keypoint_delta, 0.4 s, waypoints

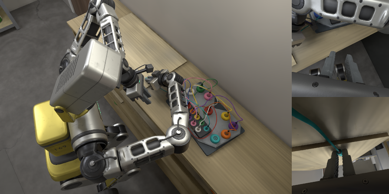R 3 902 651, -56 65 51, -67 -1 -74, 10. L -1 744 439, 49 86 -10, -1 -11 -99, 24. Base. Camera 928, -1 86 51, 100 1 0

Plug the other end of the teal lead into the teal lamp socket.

R551394441546554451565559462 L500500500 B500500500
